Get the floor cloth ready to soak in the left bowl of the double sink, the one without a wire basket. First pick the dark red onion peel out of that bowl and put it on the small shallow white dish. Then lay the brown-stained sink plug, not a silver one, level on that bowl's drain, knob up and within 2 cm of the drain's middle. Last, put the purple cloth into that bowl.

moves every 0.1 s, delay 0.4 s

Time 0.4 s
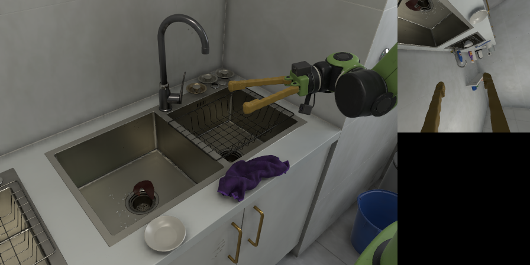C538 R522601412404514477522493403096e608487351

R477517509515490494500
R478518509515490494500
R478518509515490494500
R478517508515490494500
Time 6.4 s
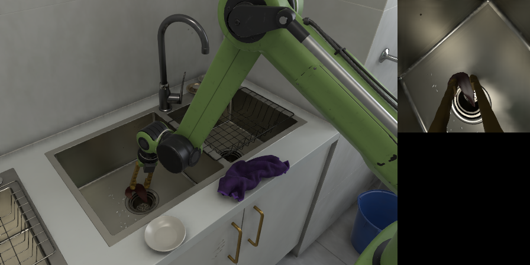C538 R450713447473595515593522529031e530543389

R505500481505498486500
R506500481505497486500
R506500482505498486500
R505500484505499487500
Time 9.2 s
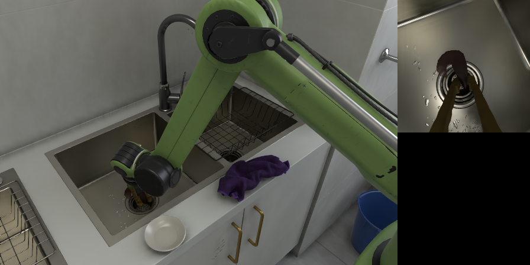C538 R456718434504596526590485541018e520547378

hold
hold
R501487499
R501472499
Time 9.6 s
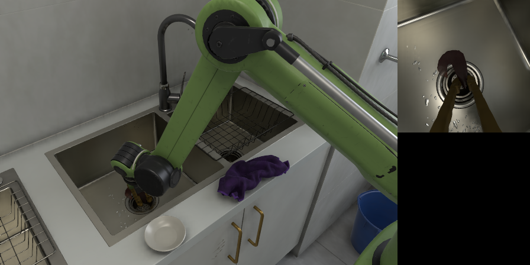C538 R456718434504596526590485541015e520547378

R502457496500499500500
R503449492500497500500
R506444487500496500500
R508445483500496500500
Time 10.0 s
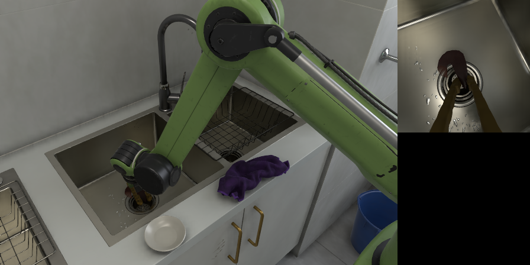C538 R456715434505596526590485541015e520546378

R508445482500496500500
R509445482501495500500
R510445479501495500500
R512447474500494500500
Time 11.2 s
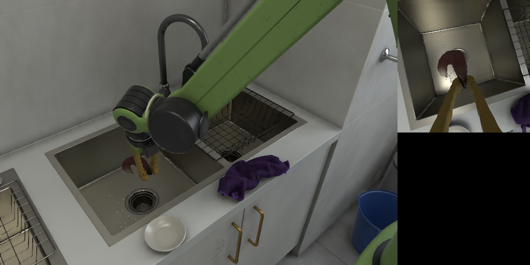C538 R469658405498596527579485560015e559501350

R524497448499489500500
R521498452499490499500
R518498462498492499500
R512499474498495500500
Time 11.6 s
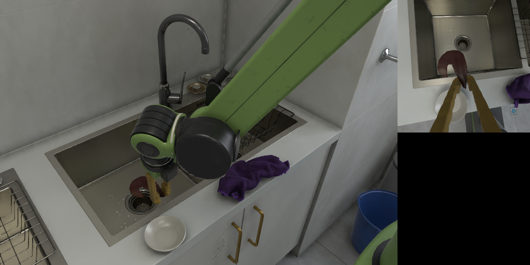C538 R480656384495596527569484570015e569494340

R506499487499497500500
hold
hold
hold
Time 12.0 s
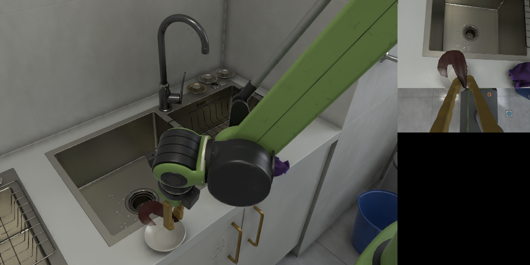C538 R488655366492596526559484579015e578491333

hold
R501506500
R501513501
R501515501
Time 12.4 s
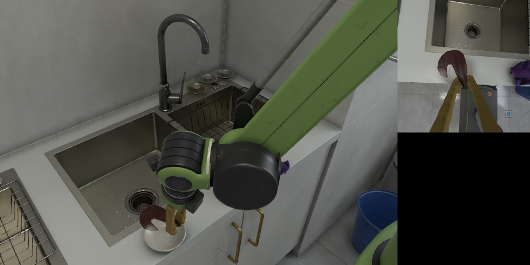C538 R489655364491596525558485580015e579490332

R501513500500500499500
R501511499
R500509499500500500511
R501504499
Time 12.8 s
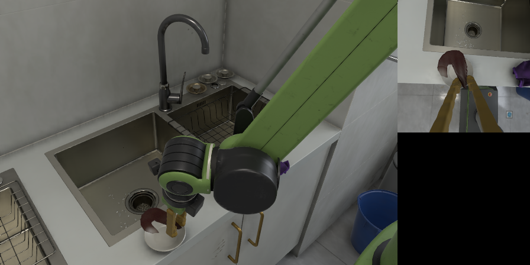C538 R489659365491596525558485580015e576491333

R501501499
hold
hold
hold
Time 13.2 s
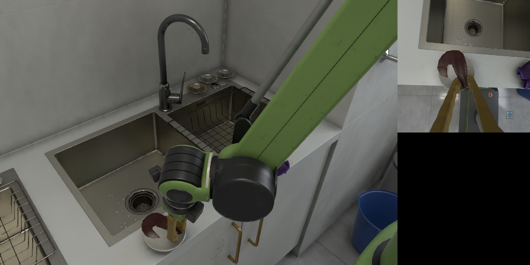C538 R489663365491596525558484580015e570493334

R500487501
R497476506500500500518
R490477521
R480487537499501501500
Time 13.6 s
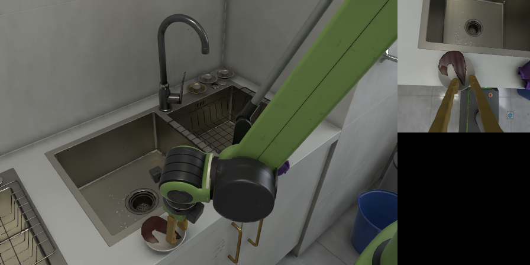C538 R489664365491596525558484580026e570494334

R475495548
R475497551
R476499552500500502500
R478500553
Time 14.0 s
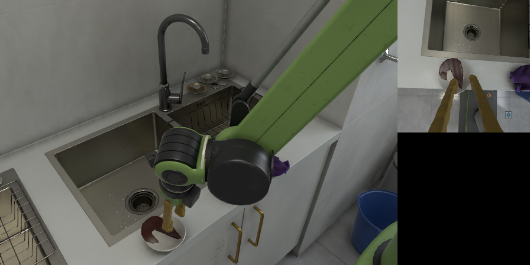C538 R486656371492597524558485580033e576491334

R485499555500500502500
R492499556500500502500
R502498557500500503500
R510498557
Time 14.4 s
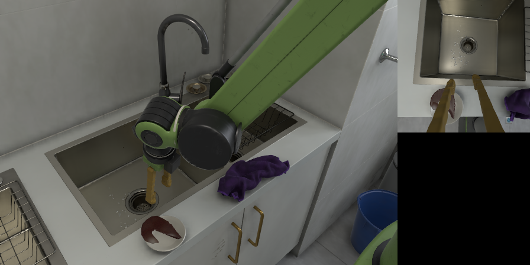C538 R476656392490597522559488580044e570494342

R519497554501501502500
R527497552501502502500
R533497548500502502500
R536497546500502502500
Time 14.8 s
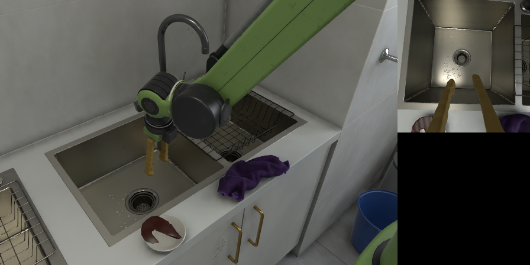C538 R473656413488597521559490580044e567497352

R538497544501503501500
R539497543501503501500
R538497544501503501500
R538497544501503501500
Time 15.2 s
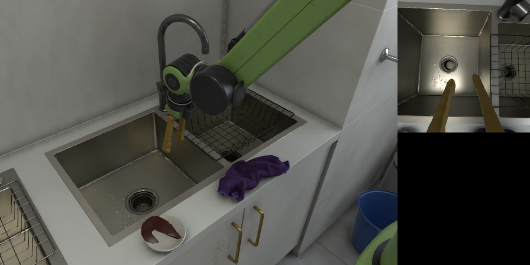C538 R485655437485597520561493579044e571497360

R538496544501502501500
R538496543500502501500
R539497545500502501500
R537497545501502501500
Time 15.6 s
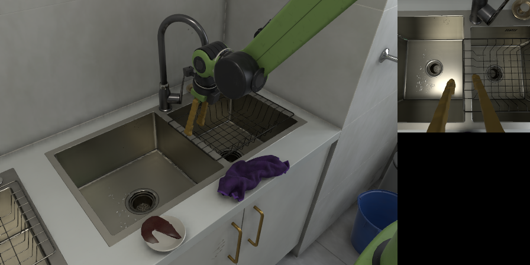C538 R501654455484597520564495577044e577497366

R533497547501501501500
R527496550501500501500
R517497554501498501500
R506497555501496502500
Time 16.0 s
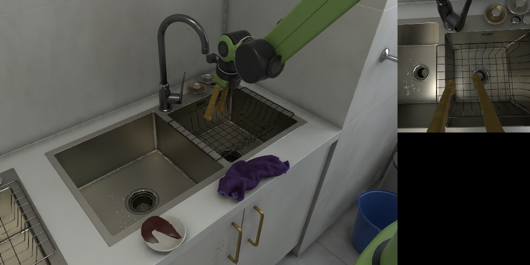C538 R516653473482596520566497575044e583498373

R493497554501494502500
R483496554501493502500
R474497550501492501500
R469497546501492502500
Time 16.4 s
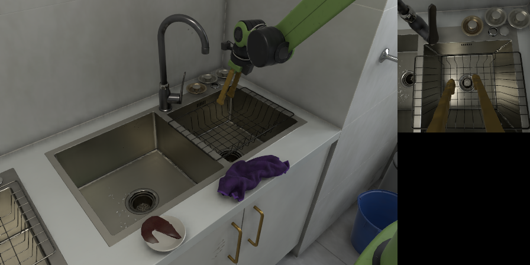C538 R525652495480596520565498576044e587502383

R467497543502492502500
R469497540502492502500
R475497531501494502500
R483498521501496502500
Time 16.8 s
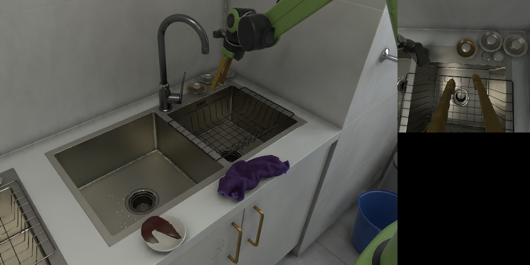C538 R518651517476596517556500583044e583511397

R492498509
hold
hold
hold
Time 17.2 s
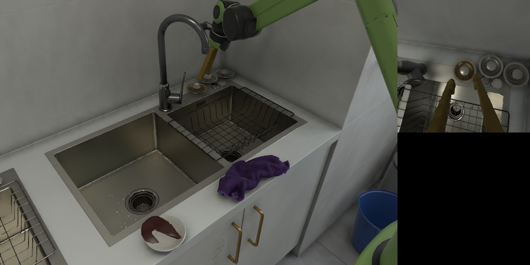C538 R506651532472595514548501588044e578522408

R500498499
hold
hold
hold
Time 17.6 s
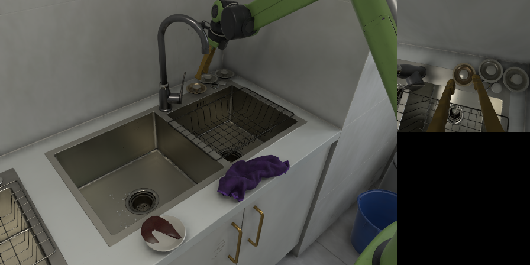C538 R505651534472595515547500588044e577524409

R495508502
R491518505
R488524506
R490522504
R494518502
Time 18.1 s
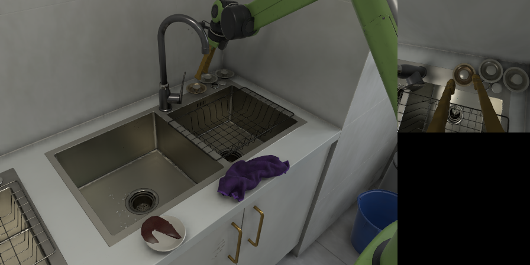C538 R505651534471595515547500588044e577523409

R497514501
R500511500
R500510499
R501507500
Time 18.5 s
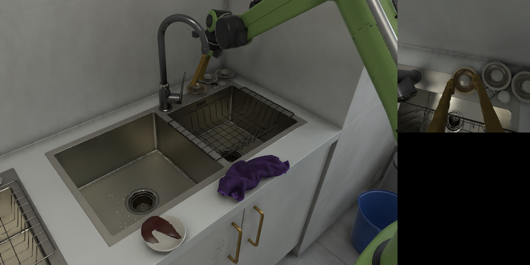C538 R500660536471595515547500588044e573530413

hold
R500499500500500500490
R500499499500500500490
R500499499500500500490
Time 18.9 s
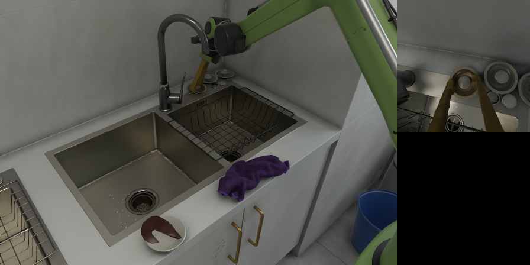C538 R500666536471595515547500588044e572533416

R501498499500500500460
R501498500
hold
hold
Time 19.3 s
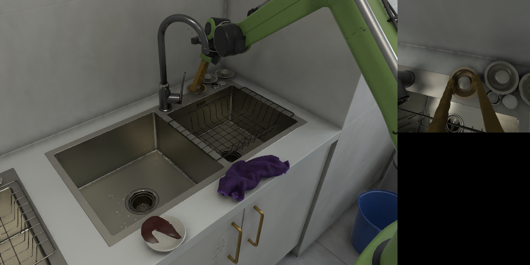C538 R499666536471595515547500588037e572533416

hold
hold
hold
hold
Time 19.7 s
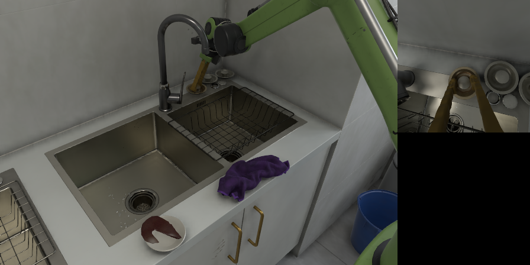C538 R500666536471595515547500588032e572533416

hold
R501486499
R502473497
R510463488500501500500
